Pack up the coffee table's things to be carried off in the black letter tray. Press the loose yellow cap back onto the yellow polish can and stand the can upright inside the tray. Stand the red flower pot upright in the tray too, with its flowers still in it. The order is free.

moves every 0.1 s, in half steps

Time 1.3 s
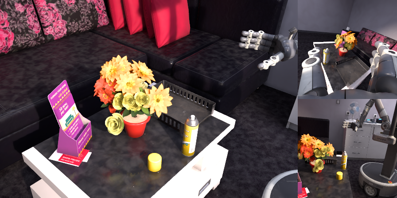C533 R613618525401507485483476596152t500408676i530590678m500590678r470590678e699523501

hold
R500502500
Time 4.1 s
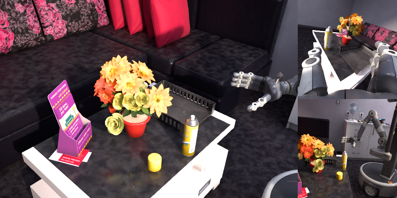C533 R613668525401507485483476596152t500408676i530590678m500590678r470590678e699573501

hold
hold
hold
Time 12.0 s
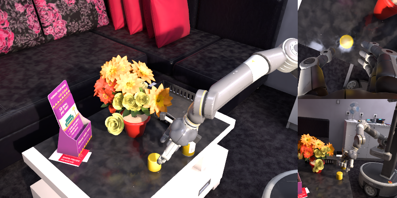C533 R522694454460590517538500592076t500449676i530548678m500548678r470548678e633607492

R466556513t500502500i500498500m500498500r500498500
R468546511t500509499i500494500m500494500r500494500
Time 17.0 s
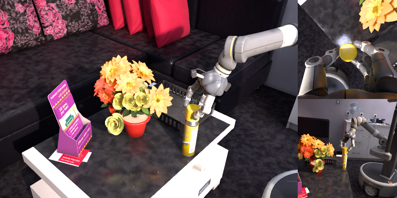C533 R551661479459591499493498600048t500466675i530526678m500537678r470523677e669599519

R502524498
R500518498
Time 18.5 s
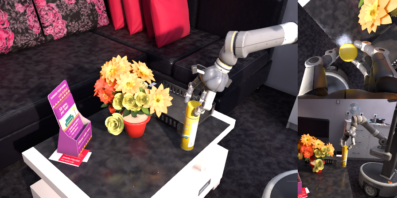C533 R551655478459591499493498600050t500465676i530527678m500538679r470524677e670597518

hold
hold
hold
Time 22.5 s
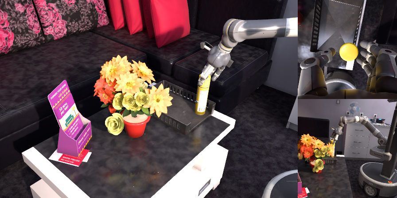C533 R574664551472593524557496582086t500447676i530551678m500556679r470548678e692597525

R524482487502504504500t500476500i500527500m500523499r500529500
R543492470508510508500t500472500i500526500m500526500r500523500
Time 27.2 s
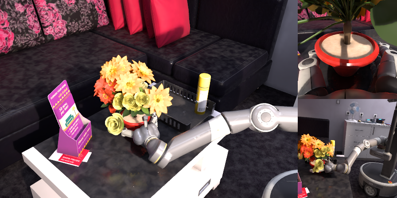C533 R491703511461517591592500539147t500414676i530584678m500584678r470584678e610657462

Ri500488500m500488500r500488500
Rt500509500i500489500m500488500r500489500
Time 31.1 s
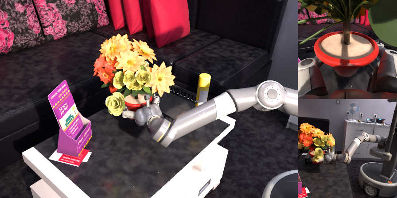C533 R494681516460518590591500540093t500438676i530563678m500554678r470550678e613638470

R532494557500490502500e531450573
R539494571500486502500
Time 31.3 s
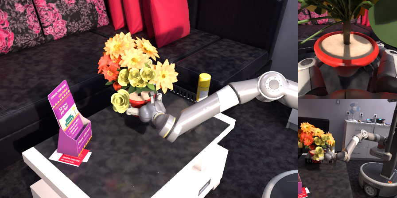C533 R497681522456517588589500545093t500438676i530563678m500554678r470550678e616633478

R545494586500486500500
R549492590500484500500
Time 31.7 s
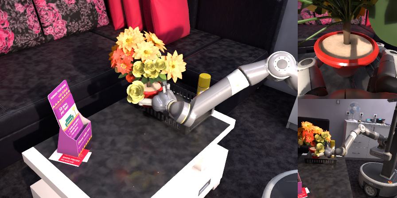C533 R507681542446517582583500555093t500438676i530563678m500554678r470550678e628620495

R547508588498484500500
R547514588500484500500
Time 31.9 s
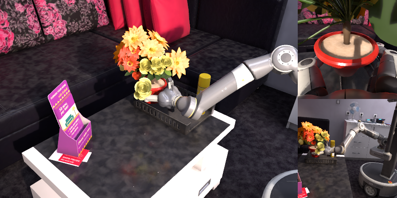C533 R511682549442517579581500559093t500438676i530563678m500554678r470550678e634616502

R545526584500484500500
R541538578498484500500e544510556
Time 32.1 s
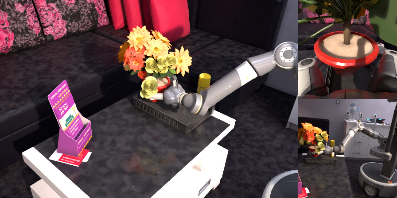C533 R515685559437517576577500564093t500438676i530563678m500554678r470550678e639615508

R532552565498488500500
R522560547500492500500
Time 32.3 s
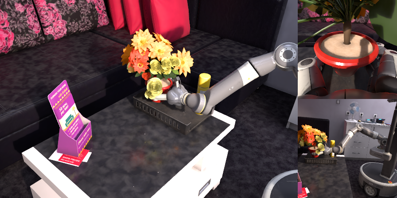C533 R520693568433518572573500568093t500438676i530563678m500554678r470550678e643618513

R511552522500494500500
R508538510
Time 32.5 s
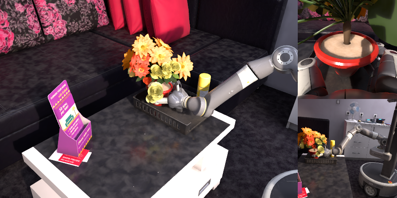C533 R520698569432518571572500570093t500438676i530563678m500554678r470550678e644622516

R504522502
R502518498
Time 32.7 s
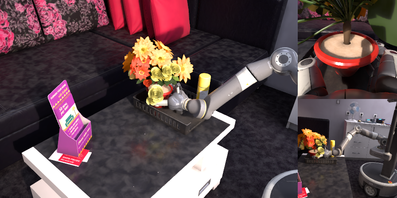C533 R521702570431518571572500570093t500438676i530563678m500554678r470550678e643625517

hold
hold
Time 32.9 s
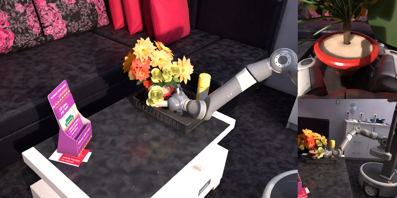C533 R521702570431517571572500570093t500438676i530563678m500554678r470550678e643626517

R500498500
hold
R500500500t500519499i500494501m500487499r500489499
Rt500506500i500498500m500495500r500496500
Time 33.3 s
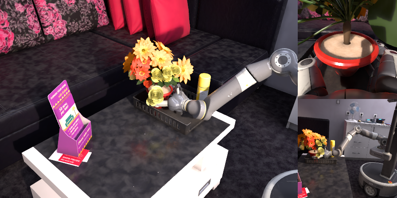C533 R521703570431517571572500570094t500437676i530563678m500554678r470550678e643626517

R500500500500502500500t500499500i500501500m500501500r500501500
R500498500t500498500i500502500m500502500r500502500
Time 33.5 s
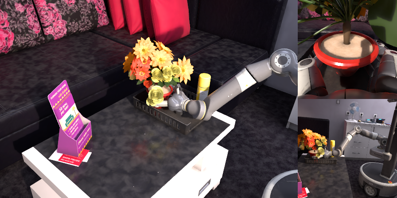C533 R521703570432517571572500569097t500436676i530564678m500556678r470551678e643626517

R500498500500502500500t500497500i500503500m500503500r500503500
Rt500497500i500504500m500504500r500504500
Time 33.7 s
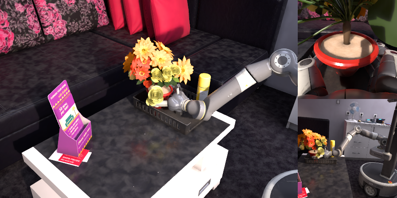C533 R521703570432517571573500569099t500434676i530565678m500557678r470552678e643626516

R502496498500502498500t500489500i500511500m500514500r500518500
R514496493t500487500i500517500m500517500r500521500
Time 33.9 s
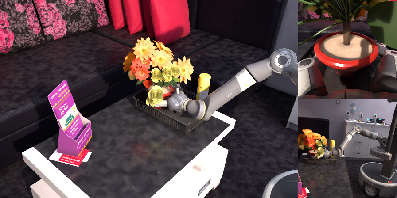C533 R521702569433517572573500568113t500429676i530572678m500565678r470563679e642626516

R527498483t500490500i500516500
R537504479500502500500i500506500
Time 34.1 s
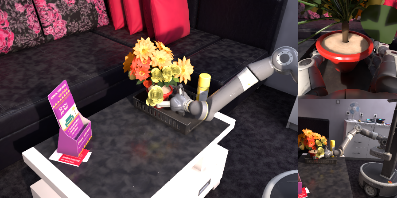C533 R525702567433518572573500568127t500423676i530584678m500574678r470573678e644624517

R539502475t500499500i500495500
R539498471t500501500i500491500
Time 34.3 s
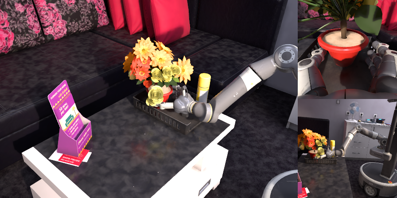C533 R529702564433517572574500568128t500423676i530579678m500574678r470574678e646622517

R537494465498498498500
R534486451496494498500
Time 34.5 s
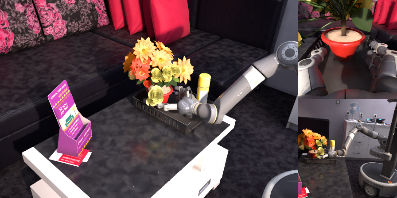C533 R533701560432519571573500569128t500424676i530575678m500574678r470574678e648619518

R530476439496492498500
R524470433498490498500
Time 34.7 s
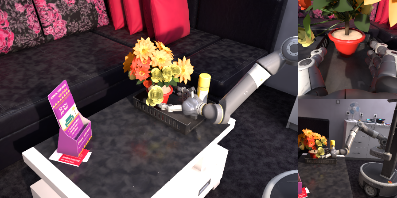C533 R536698553430520569570500571128t500424676i530575678m500574678r470574678e651613517

R517468431498490496500
R513468430498492496500
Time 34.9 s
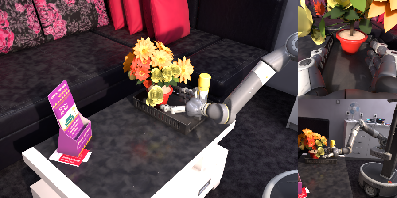C533 R538696547428521566568500573128t500424676i530575678m500574678r470574678e653608515

R511468430498492498500
R507466430496494498500
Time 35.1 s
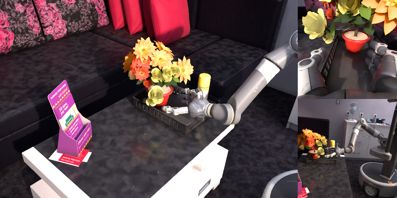C533 R539691537426523564565500576128t500424676i530575678m500574678r470574678e654603513

R504466432496498496500
R502470434496506494500
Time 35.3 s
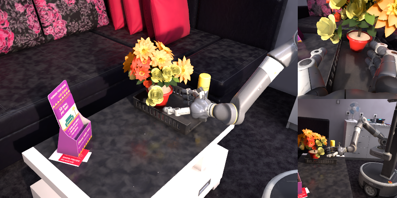C533 R540688530427525563565500576128t500424676i530575678m500574678r470574678e654599509

R502476442494514494500
R503484464494522496500
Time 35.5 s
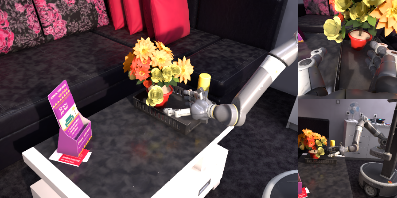C533 R540685524431528567570500572128t500424676i530575678m500574678r470574678e653596504

R508492488496524496500
R514496497498520496500
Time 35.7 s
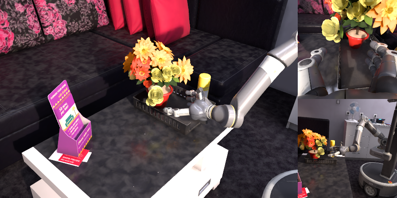C533 R542685524438530572576500565128t500424676i530575678m500575678r470574678e650595501

R520494497498514498500
R512496498498508498500
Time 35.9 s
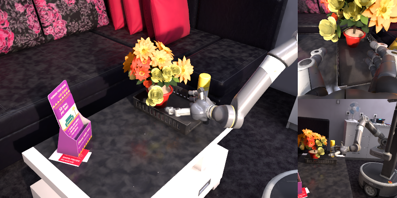C533 R544684523441530574578500562128t500424676i530575678m500575678r470574678e650594499

R504498500
hold
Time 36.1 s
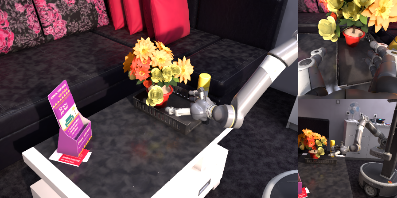C533 R544684523442531575579500561128t500424676i530575678m500575678r470574678e650594499

R500498500
hold
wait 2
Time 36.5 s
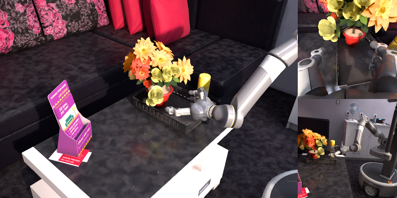C533 R544684523442531575579500561128t500424676i530575678m500575678r470574678e650594499

R498500502
hold
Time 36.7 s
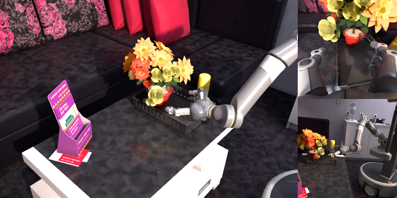C533 R544684523442531575579500561128t500424676i530575678m500575678r470574678e649594499

R500500500
hold
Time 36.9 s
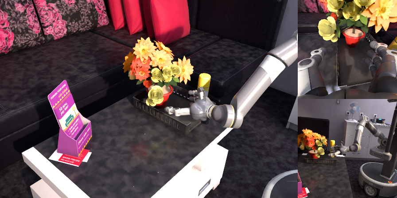C533 R544684523442531575579500561128t500424676i530575678m500575678r470574678e649594499

hold
hold
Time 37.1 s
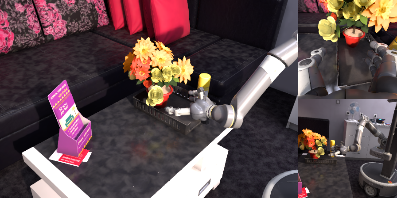C533 R544684523442531575579500561128t500424676i530575678m500575678r470574678e649594499

hold
hold
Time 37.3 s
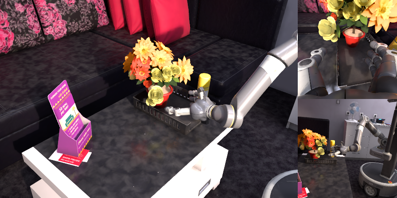C533 R544684523442531575579500561128t500424676i530575678m500575678r470574678e649594499

hold
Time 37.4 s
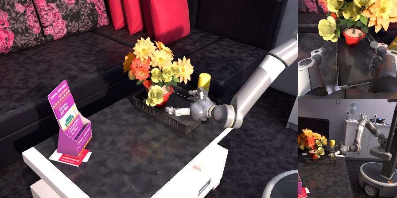C533 R544684523442531575579500561128t500424676i530575678m500575678r470574678e649594499

hold
hold
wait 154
done
